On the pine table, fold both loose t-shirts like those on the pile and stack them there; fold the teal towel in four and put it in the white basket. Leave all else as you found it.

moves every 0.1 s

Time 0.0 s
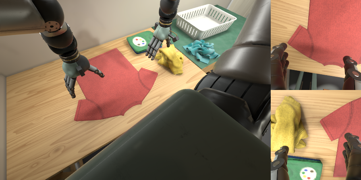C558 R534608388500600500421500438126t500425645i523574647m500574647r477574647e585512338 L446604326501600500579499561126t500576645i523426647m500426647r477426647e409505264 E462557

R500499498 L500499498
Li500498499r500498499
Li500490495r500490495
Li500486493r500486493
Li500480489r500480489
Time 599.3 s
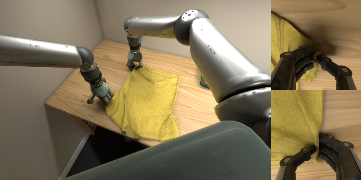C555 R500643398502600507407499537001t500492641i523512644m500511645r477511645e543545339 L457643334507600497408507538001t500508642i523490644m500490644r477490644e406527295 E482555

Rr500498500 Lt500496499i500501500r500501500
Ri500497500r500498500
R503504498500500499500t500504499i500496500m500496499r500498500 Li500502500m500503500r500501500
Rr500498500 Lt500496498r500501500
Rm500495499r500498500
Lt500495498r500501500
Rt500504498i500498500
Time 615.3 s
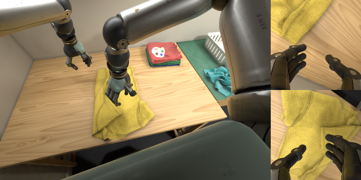C555 R482615322495600496427493432045t500468645i523531647m500531647r477530647e554517334 L424612373493599508427500432045t500532645i523469647m500469647r477469647e413523296 E482555

B501519420
B500519423
B500518426
B501517430
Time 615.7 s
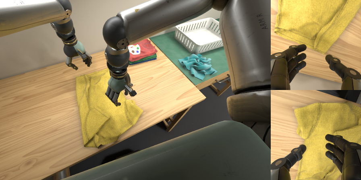C555 R482615322495600496427493432045t500468645i523531647m500531647r477530647e554518334 L424612373493599508427500432045t500532645i523469647m500469647r477469647e413523296 E482555

B501516434
B500514440
B500513446
B500511453
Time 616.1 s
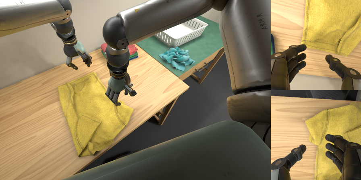C555 R482615322495600496427493432045t500468645i523531647m500531647r477530647e554518334 L424612373493599508427500432045t500532645i523469647m500469647r477469647e413523296 E482555

B500509461
B500507469
B500506478
B500504486
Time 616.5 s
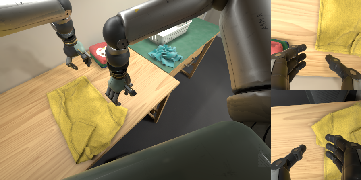C555 R482615322495600496427493432045t500468645i523531647m500531647r477530647e555518334 L424612373493599508427500432045t500532645i523469647m500469647r477469647e413523296 E482555

hold
hold
B500500500
E510501
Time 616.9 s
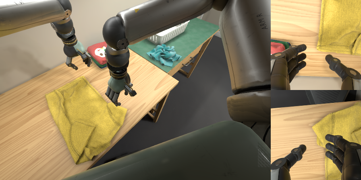C555 R482615322495600496427493432045t500468645i523531647m500531647r477530647e554517334 L424612373493599508427500432045t500532645i523469647m500469647r477469647e413523296 E482555

E536502
E568502
E594503
E602503
